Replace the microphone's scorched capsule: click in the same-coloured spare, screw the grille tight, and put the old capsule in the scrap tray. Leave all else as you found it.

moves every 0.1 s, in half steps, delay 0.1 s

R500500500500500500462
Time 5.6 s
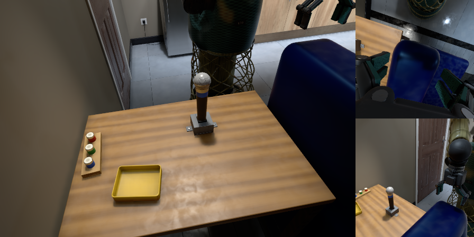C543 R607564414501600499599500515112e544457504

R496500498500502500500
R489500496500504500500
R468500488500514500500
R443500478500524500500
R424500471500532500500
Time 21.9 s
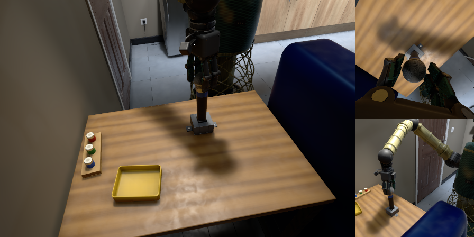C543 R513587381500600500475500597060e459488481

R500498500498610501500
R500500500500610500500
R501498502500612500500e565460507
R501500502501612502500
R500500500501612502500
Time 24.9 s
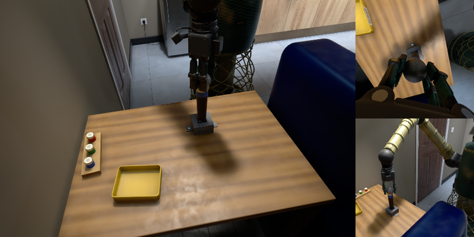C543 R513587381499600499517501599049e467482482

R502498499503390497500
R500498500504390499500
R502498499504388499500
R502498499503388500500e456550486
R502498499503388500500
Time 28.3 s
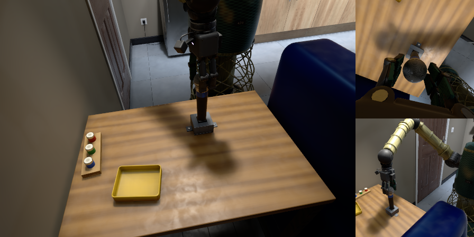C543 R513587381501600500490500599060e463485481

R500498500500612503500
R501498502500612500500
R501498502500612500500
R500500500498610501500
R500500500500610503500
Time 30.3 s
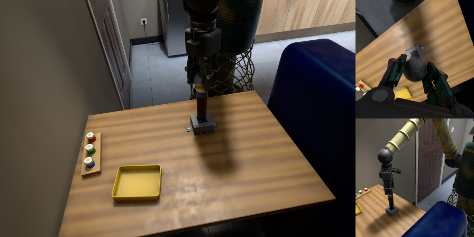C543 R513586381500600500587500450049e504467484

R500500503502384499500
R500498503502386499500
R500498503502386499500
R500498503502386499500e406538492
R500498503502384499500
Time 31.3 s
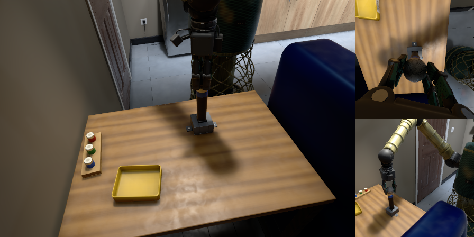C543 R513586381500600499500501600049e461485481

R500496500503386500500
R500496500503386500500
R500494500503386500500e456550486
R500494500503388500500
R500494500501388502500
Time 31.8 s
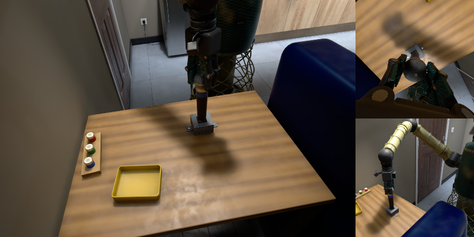C543 R513586381501600499413501550049e449498479

R500494500501388502500
R500494500500392500500e474540491
R500494500500402500500
R500494500500428500500
R500494500498466501500
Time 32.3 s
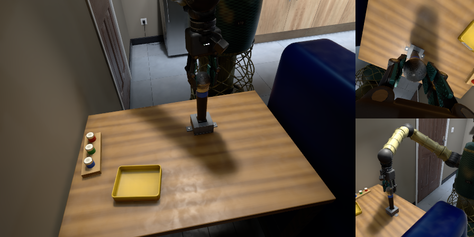C543 R513586381500600500409501458049e443507477

hold
hold
R501498502500500500500
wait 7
R501498502500500500511
hold
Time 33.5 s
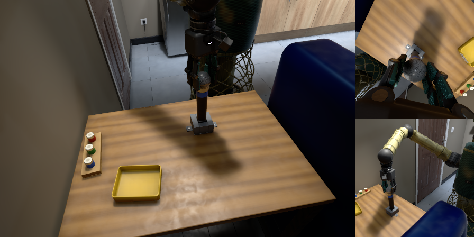C543 R513586381500600500413500450049e443507477

hold
hold
hold
R500498500500524500500
R502496499498558501500
R502496499498580501500
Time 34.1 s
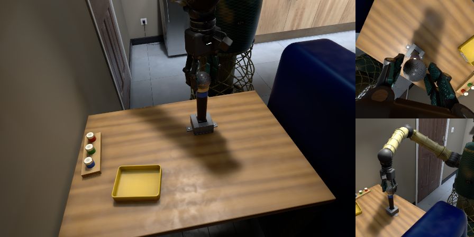C543 R513586381500600500405500468060e444505477

R501498502500586500500e519472507
R500500500500572500500
R500500500500550500482
R500500500500528500500
R501500502
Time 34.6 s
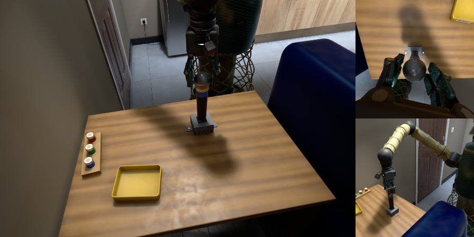C543 R513586381501600500403501522050e448499478

R501500502500486500500
R501498502500460500500
R501498502500442500500e482524495
R500496503500438500490
R500494503500438500500
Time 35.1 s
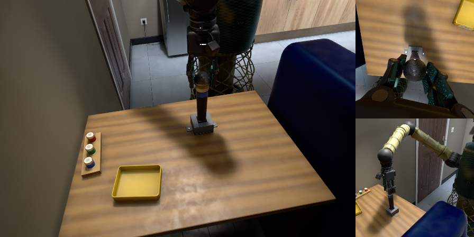C543 R513586381500600500400500494050e445503478

R500494503500438500500
R500494503500454500500
R500494503500478500500
hold
hold
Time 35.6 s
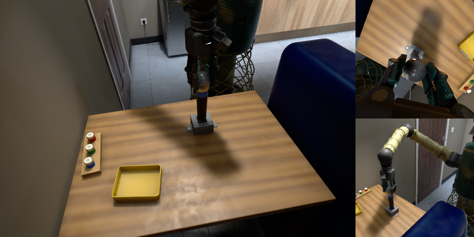C543 R513586381500600500410500457050e443506477

R501498502
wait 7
R501498502500500500510
hold
hold
hold
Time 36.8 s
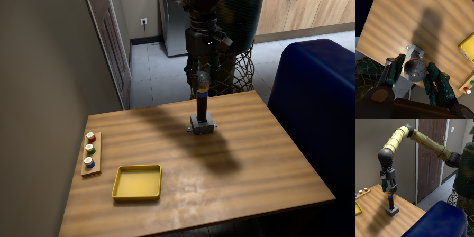C543 R513586381500600500410500457060e443506477

hold
R500498500500516500500
R500496500500536500500
R501496502500566500500
R501498502501592502500
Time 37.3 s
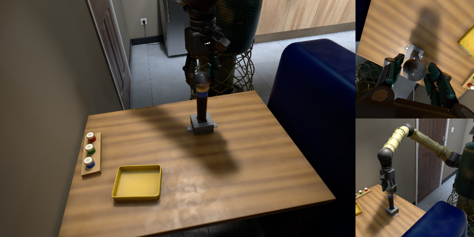C543 R513585381501600500403501474060e445503478

R501498502500608503500e528464508
R503498500498612501500
R501500502500612500500
R500500500500612500500
R501500502498612501500
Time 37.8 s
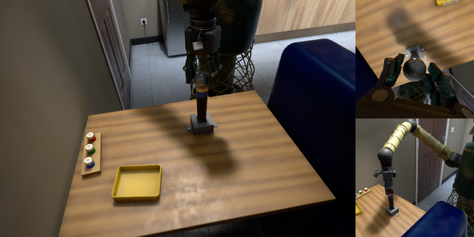C543 R513586381500600500427500568060e455492480

R501500502498612501500e549456510
R501500502500612500500
R500500500500612500500
R500500500501612502500
R501498502501610502500e569458506
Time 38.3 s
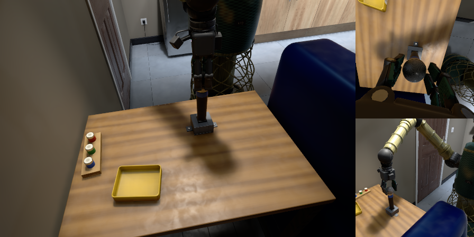C543 R513586381500600500532500595060e470480483

R500500500500604503500
R500500500498594501500
R503500500500572500500
R503500500500548500482
R500502500500524500500e514496501
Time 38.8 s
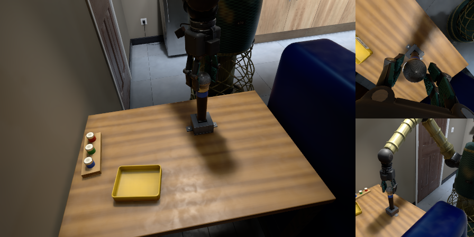C543 R513586381500600500587500550060e485472484

R500500500500508500500
R500500500500484500500
R500498500500458500500
R500498500500428500500
R500498500500404500500
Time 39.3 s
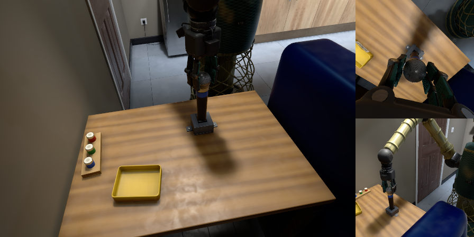C543 R513586381500600500574500568050e480474483

R500496500500392500500e421542492
R500496500500388497500
R500496500500388497500
R503498500502388499500
R503498500500388500500
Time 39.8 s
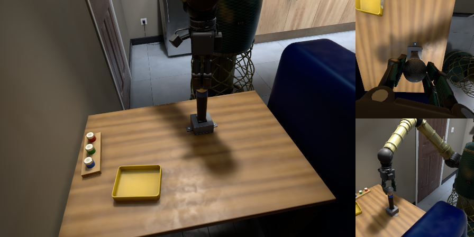C543 R513586381500600500480500598050e462486481

R503498500499388498500e445548489
R501498502500388497500
R500498500502388499500
R503498500500388500500
R503496500500388500500e465544491
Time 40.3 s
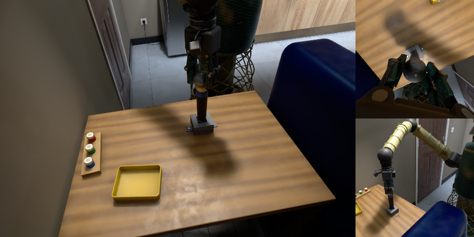C543 R513585381500600500409500541050e450497479

R501496502500390500500
R500498500502394499500
R501498502502422499500
R501498502500464500500
hold
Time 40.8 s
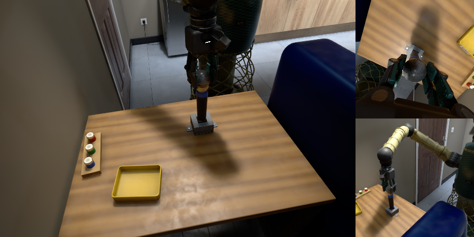C543 R513585381500600500409500458050e444505477

hold
hold
R502494499500502500500
R502484499500508500500
R501464502500516500500e501488507
R498448501500524500500e502482511
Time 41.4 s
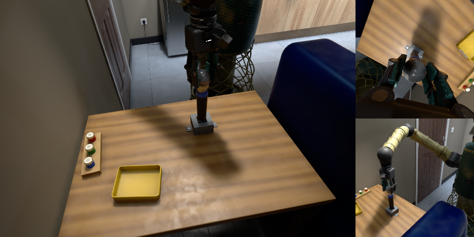C543 R513583381500600500408500461050e444504478

R486444499500530500500e503478516
R473454497500532500500e499482517
R457474493500532500500e489494518
R442496492500532503500e482502516
R438516490501532502500
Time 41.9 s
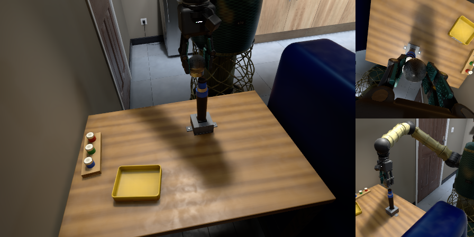C543 R505572380501600500401501488050e442501482

R444532491500532500500
R451546492498534501500
R458556494498536501500
R464562495500536500500
R469566495500536500500
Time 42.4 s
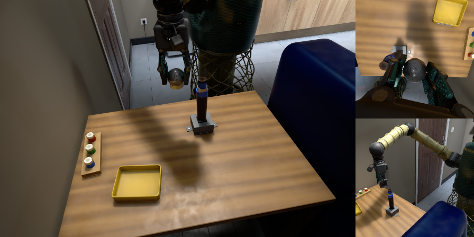C543 R491583378500600500402500520050e438505483

R475570498500536500500
R480572499498538501500e494520490
R485572498498538501500
R487576498500536500500
R490576501500536500500
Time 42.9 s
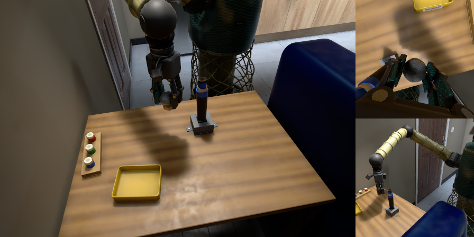C543 R485603377500600500415500552050e437509480

R493574501498538501500
R496572501498536501500
R497564500500532500500e505518482
R498546501500522500500
R500524500500512500500
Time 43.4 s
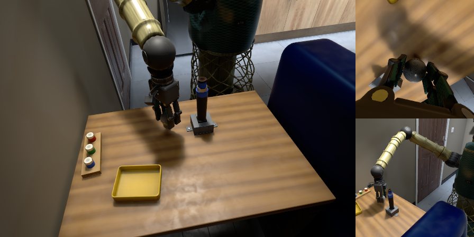C543 R483623377500600500437500577050e439513475

R503508500
hold
hold
hold
hold
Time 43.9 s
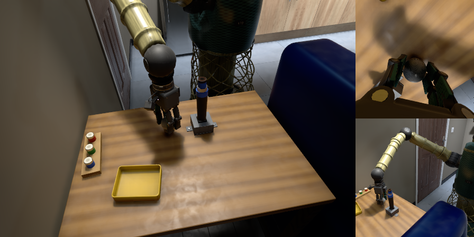C543 R483625377500600500438500578050e440513475

hold
R501496502
hold
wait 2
R501500502
R501506502
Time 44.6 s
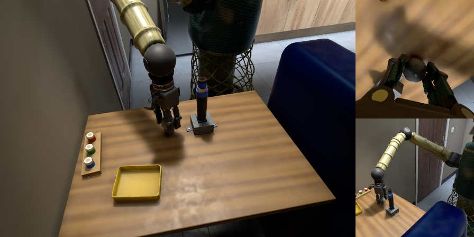C543 R483625377500600500438500578050e440513475

R501508502
R500510500
R500510500
R501510502
R501508502
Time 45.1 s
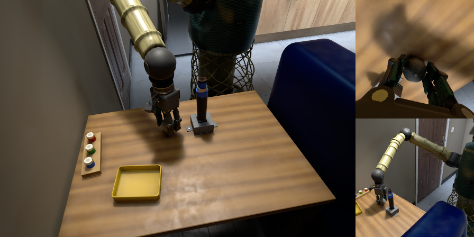C543 R483628377500600500438500578050e440514474

R501508502
R502510499
R502510499
R501510502
R501498502
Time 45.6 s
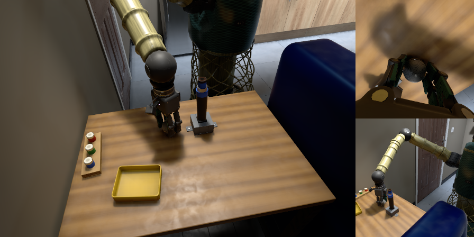C543 R483629377500600500438500579050e440515473

R500498500
hold
hold
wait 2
R501498502500500500514
hold
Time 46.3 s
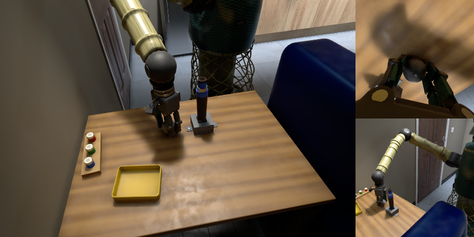C543 R483629377500600500438500578050e440515473

hold
hold
R500496500
R500490500499502498500
R501474502499506498500
